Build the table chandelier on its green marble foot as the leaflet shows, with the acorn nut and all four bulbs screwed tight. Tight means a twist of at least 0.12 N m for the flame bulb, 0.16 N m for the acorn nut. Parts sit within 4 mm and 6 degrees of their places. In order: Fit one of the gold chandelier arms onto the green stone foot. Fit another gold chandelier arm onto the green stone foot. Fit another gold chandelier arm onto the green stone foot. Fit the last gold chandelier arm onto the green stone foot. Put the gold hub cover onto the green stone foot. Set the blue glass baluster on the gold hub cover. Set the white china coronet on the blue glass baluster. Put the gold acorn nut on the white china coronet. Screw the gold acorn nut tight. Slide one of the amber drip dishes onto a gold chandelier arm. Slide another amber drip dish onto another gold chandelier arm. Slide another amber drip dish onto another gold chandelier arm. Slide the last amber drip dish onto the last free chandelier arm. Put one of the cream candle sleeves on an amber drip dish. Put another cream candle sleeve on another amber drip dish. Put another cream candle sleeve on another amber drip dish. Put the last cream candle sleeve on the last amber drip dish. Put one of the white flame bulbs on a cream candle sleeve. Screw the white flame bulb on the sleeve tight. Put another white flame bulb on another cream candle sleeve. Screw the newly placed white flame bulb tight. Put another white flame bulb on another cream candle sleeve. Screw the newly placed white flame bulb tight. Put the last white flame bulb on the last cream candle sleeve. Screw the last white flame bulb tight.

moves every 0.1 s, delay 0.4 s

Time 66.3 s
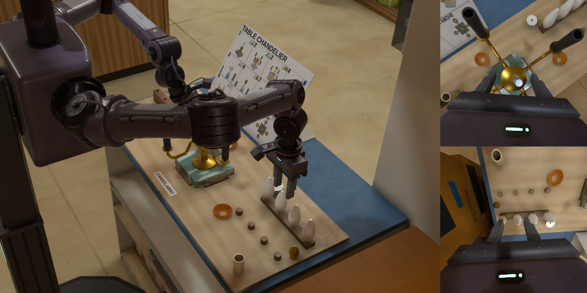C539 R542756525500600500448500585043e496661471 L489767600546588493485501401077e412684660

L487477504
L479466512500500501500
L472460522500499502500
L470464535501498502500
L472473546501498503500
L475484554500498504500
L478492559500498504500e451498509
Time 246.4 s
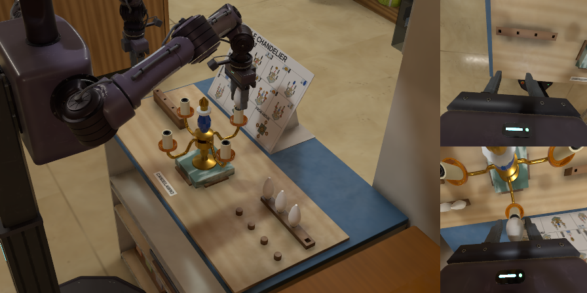C539 R514750615500600500454500589048e485659546 L430756671500600500552500415052e359666669

R500500497501503500500
R500500497501512500500
R499500498500523500500
R499500498500536500500
R499500498501546500500
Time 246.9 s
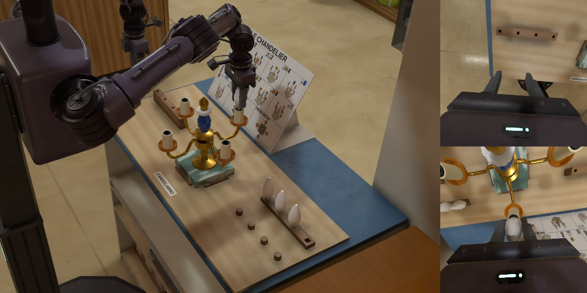C539 R514750615500600500454500589033e484659547 L430756671500600500552500415052e359666669

R499500498501550500500
R499500498500552500500e499509504
R499500498500552500500e496502505
R499500497500552499500e497501504
R499500497500552499500e498503503
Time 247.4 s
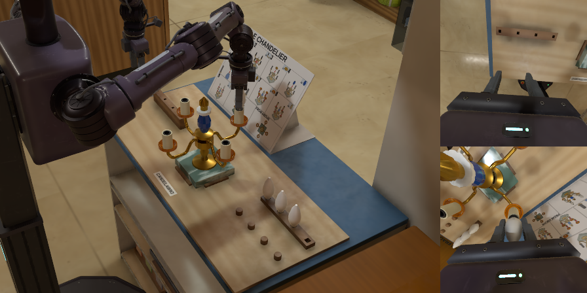C539 R514750615500600500507500600033e486663546 L430756671500600500552500415052e359666669

R499500497500553500500e498504503
R499500497500553500500e497504505
R499500497500552500500e497503505
R498500497500552499500e497502505
R498500497500552500500e497502505
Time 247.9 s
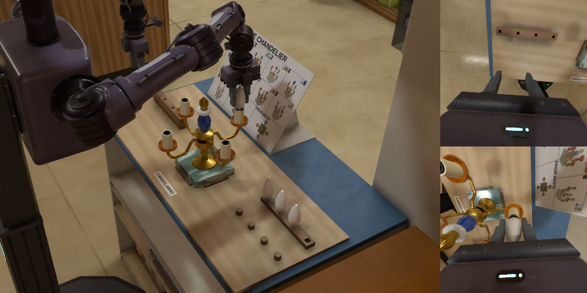C539 R515750616500600500592500539033e487665547 L430756671500600500552500415052e359666669

R498500497500552500500e497504506
R498500497500551500500e497504506
R498500497500550500500
R497500497500545500500
R497500498500533500500
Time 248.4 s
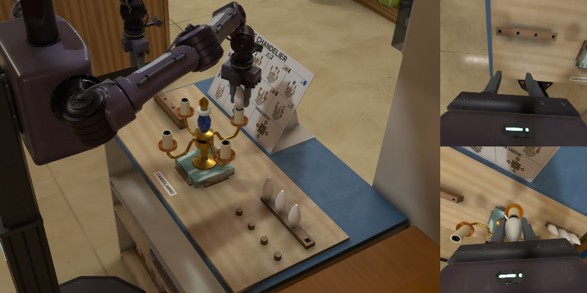C539 R515750616500600500581500442033e487665546 L430756671500600500552500415052e359666669

R497500498500521500500e497504505
R497500498500510500500
hold
hold
R499499498500500500500
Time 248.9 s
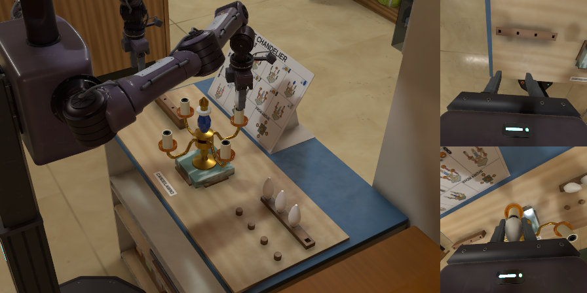C539 R515750615500600500515500401033e488668546 L430756671500600500552500415052e359666668

hold
hold
hold
hold
R499499498500500500515
hold
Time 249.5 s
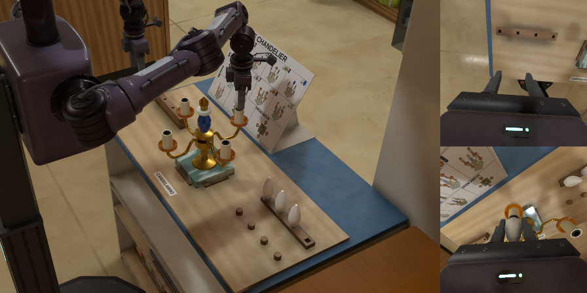C539 R515750615500600500509500400033e487668546 L430756671500600500552500415052e359666668

hold
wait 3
R498500497500494500500
R497500497500483500500
R498500497500471500500
R498499498500459500500
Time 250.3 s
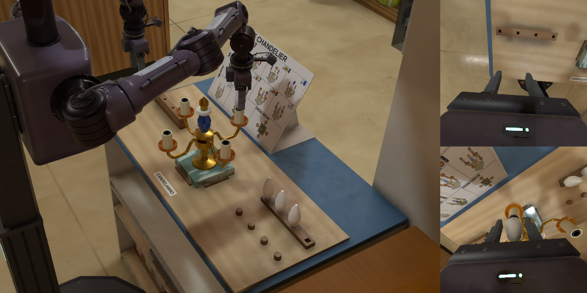C539 R515750616500600500509500400048e487668547 L430756671500600500552500415052e359666669

R498499499500451500500
R498499498500447500500e493489504
R498499498500446500500
R499499497501446500500
R499500497501446500500e497497503
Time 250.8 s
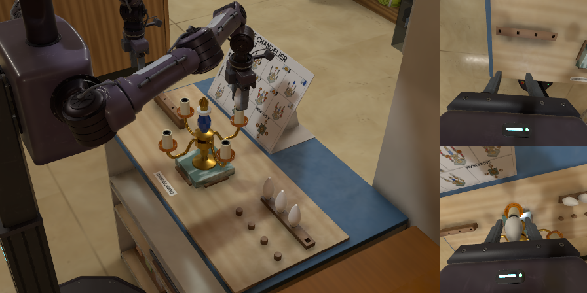C539 R515750615500600500542500409048e487666547 L430756671500600500552500415052e359666669

R500499497500446500500e497503505
R499500498500446500500e497505506
R499500498500446500500
R499499498500446500500e497501504
R499498497500446500500e499505504
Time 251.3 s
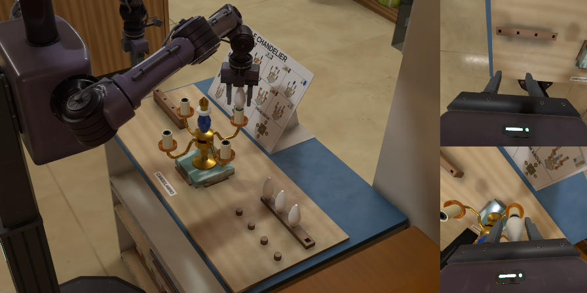C539 R514750615500600500600500499048e485660547 L430756671500600500552500415052e359666669

R499500497500446500500e499505503
R499500497500446500500e498504504
R499499498500447500500e498503503
R499499498501448500500e499502503
R499500498500456500500e498503503
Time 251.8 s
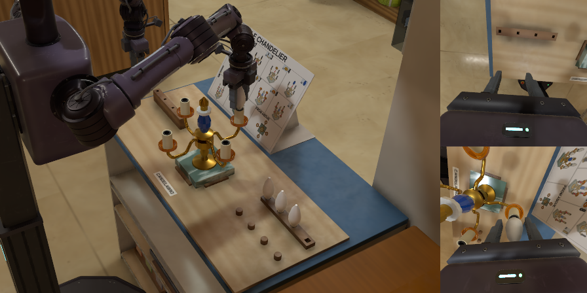C539 R514750615499600499551501586048e484660547 L430756671500600500552500415052e359666669

R500499498500468500500
R499499498500481500500e498504504
R499499497500493500500
hold
hold
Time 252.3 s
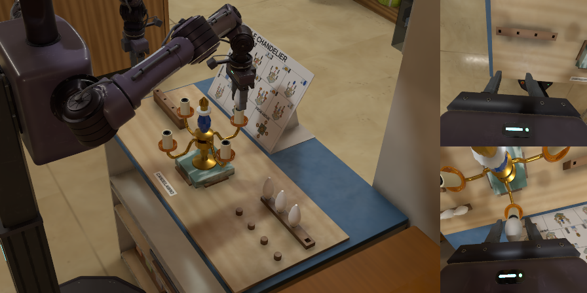C539 R514750615500600499464500593048e484660547 L430756671500600500552500415052e359666669

hold
R499500498500500500494
hold
R499499498
hold
R499499498501500500494
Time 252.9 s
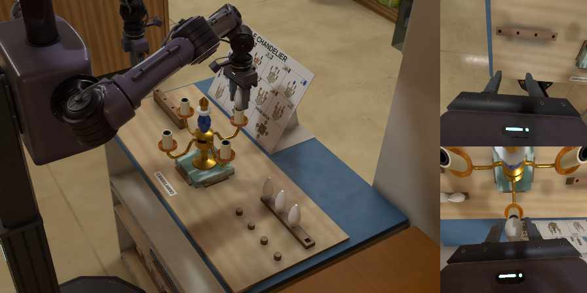C539 R514750615500600499443501582048e484660547 L430756671500600500552500415052e359666669

hold
R499499498500500500494
hold
R499499498500500500494
hold
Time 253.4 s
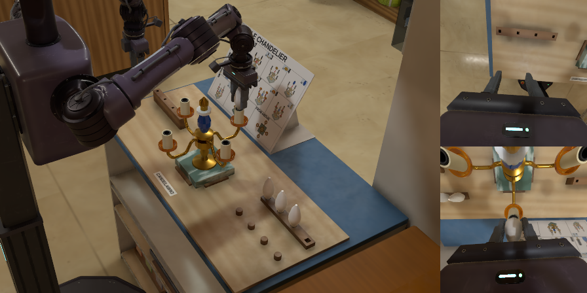C539 R514750615500600499443500582036e485660547 L430756671500600500552500415052e359666669

R499499498500505500494
R499499498500515500500
R499500498500527500500
R499500498500540500500
R499500498500548500500
R499500498500551501500e499511506
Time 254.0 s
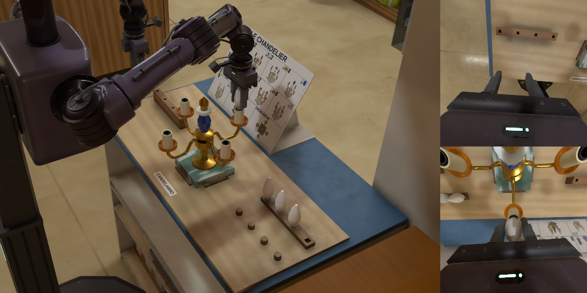C539 R514750615500600500445500583034e485660547 L430756671500600500552500415052e359666669

R499500498500552501500e497505506
R498499498500552500500e497502505
R498499498500552500500e497502505
R498500498500552501500e497504505
R498500498500552501500e497504505
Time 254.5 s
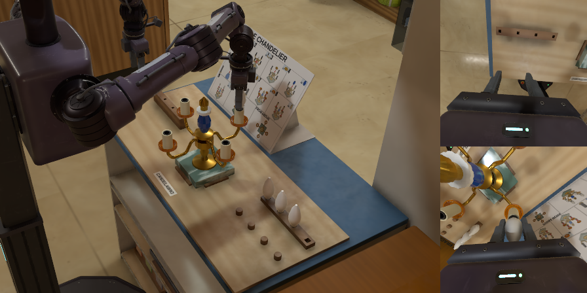C539 R514750615499600500519500598034e486665547 L430756671500600500552500415052e359666669

R498500498500553501500e498504504
R497500498500552501500e498504504
R497500498500552501500e498504504
R497500498500552501500e498503503
R497500498501553501500e498502504
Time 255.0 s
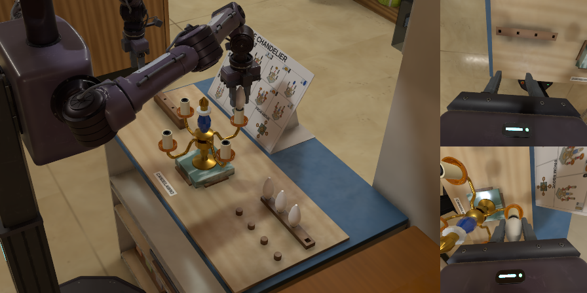C539 R515750616500600500593500537034e486665547 L430756671500600500552500415052e359666669

R496500498501551501500
R496500499501549501500
R496500499501542501500
R496500499501531501504
R496500499500520501500
